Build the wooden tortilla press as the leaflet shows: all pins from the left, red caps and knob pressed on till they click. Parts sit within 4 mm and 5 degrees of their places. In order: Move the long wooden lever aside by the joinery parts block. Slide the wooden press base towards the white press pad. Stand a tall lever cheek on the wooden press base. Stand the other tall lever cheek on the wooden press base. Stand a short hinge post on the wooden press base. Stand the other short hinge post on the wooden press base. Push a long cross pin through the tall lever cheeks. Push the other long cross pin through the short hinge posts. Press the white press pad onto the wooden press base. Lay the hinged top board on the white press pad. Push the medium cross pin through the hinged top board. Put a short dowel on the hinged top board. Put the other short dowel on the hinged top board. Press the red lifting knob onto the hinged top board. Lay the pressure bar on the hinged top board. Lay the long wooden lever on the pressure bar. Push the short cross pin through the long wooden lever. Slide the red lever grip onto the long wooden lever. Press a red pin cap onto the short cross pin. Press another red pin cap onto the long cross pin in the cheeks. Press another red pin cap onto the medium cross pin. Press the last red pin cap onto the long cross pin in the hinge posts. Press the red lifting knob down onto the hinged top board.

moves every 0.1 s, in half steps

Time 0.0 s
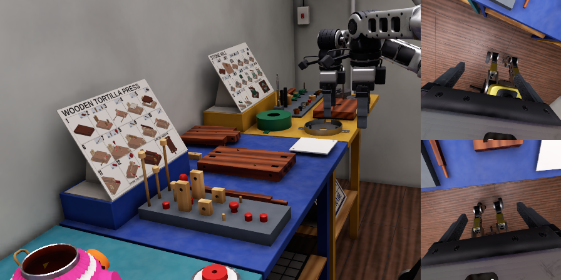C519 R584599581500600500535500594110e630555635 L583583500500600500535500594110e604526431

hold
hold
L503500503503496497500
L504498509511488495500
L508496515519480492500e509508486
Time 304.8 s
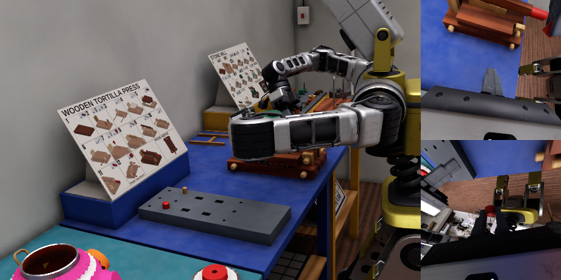C519 R557611573518576437550548572020e595571656 L531629564528575560591500458000e515574459

R556504608492462553500 L587536564500504500500e478494581
R554508608492462555500 L585536564500504500500e482492590
R554516608493458559500e655518511 L585536564502504500500e488496597
R553524605496454563500 L585536562501504498500e495504602
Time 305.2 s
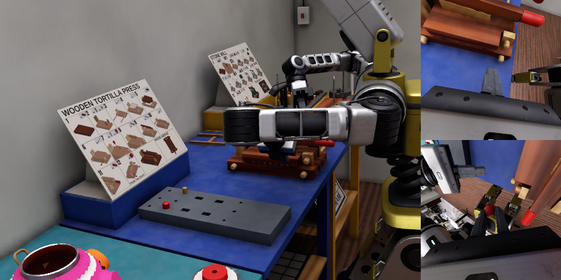C519 R568613596503577436503564577020e627577662 L550637579530575559589500455000e511573478

R550534597500454568500e641508477 L578538560e500516597
R544544590502454569500 L571542555500502500500
R538550583506454568500 L554538545
R536556576510454568500 L532538530
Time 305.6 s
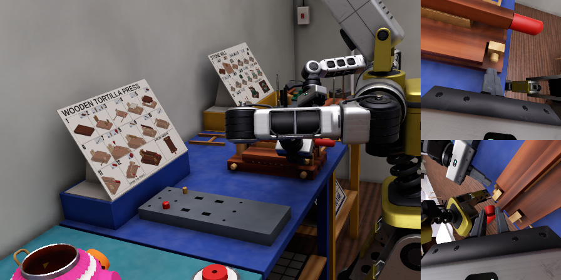C519 R577621612488576436454553571020e655578655 L563644588531575559588500453000e512579497

R533560572512454569500 L514528517502500500500
R533564568517454570500e563510461 L506514507e501516504
R531566563518458566500e550514468 Le503502503
R520560541513472546500e526514479
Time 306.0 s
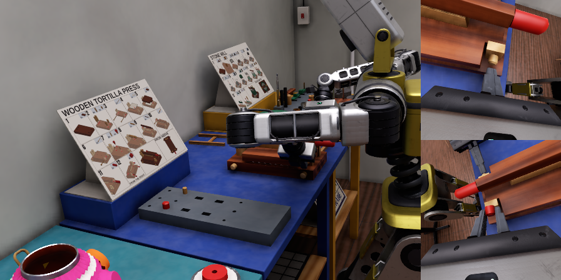C519 R584636628470571436414508550020e668580647 L565648591531574559588500453000e513582500

R508550519508484527500e507506494
R503530505505492511500
hold
hold
hold
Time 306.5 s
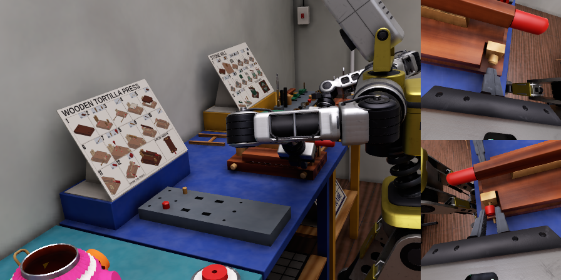C519 R585641629467570437411500546020e669581646 L565648591531574559588500453000e513582500

hold
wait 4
R500514500 L501500504
R500528500 L501500506
R500532498 L501500506
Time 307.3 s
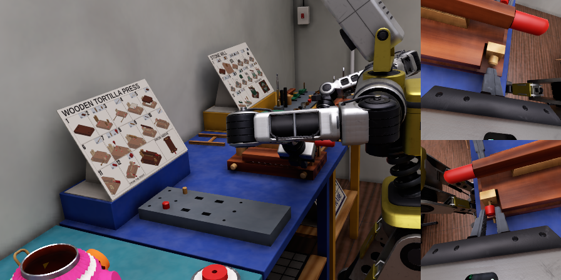C519 R585644629467570437411500546020e668581647 L565648591531574559588500453000e513582501

R499528496 L501500506
R497516495 L503500505
R496506493 L503500505
R496500491
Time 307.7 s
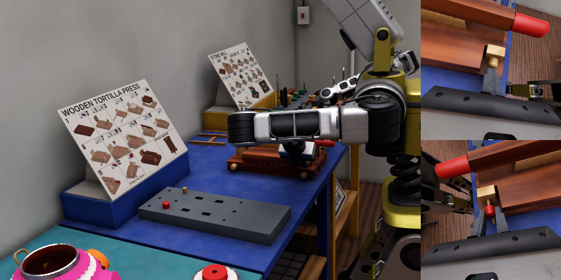C519 R584648628467570437411500546020e667581648 L565648593531574559589500453000e513582502

R493498489 L500500502
R493498487
R493500489
R496500493
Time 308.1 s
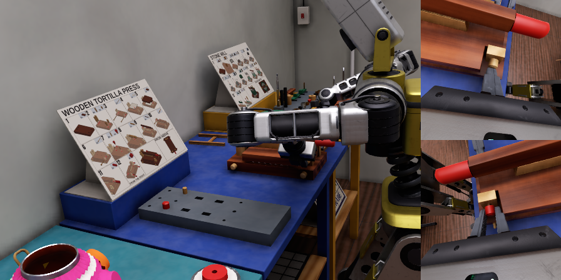C519 R583648626467570437411500546020e666581649 L565648593531574559588500453000e513582502

hold
hold
hold
R500500498 L500500502
R497500495
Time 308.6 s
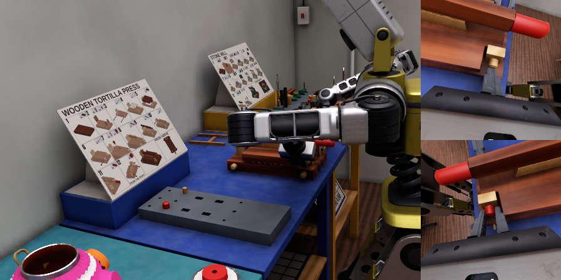C519 R583648625467570437411500546020e666581649 L565648593531574559589500453000e513582502

R496500493 L503498505
R495500489 L506498507500500500500
R495500487 L507498511
R494500485 L509498512
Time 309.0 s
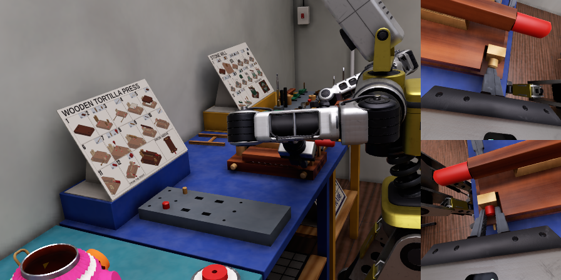C519 R582648625467571438412500547020e666580649 L565648593530575558589500454000e513582503

R494500485 L510498514
R495500487
L507496513
hold
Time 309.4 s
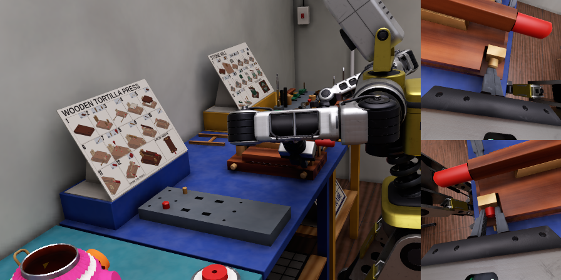C519 R582648625467571438412500547019e666580649 L565649593530576558589500454000e514582503

R498500492 L506496509
R499500496 L505496505
R500502500 L502496500
R500502502 L500498498501500498500
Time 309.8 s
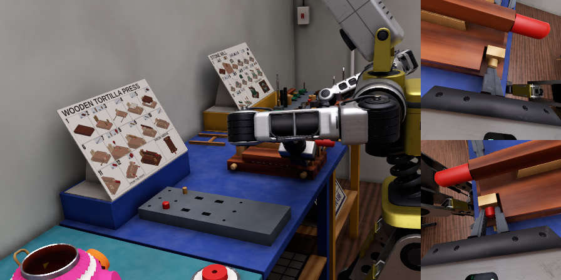C519 R582648624467570437411500546019e666580649 L566648593531575559589500454000e513582503

R503502503
L498502499
hold
hold
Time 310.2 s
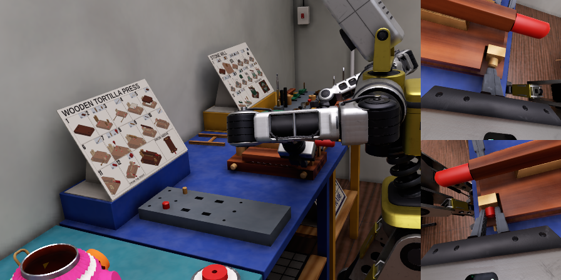C519 R582648624467570437411500546019e666580649 L565648593531575559589500454000e513582502

hold
hold
hold
hold
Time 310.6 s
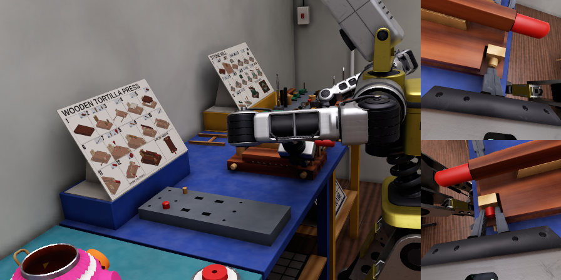C519 R582648624467570437411500546019e666580649 L565648592531574559589500454000e513582502

R500500500500500500500
hold
hold
hold
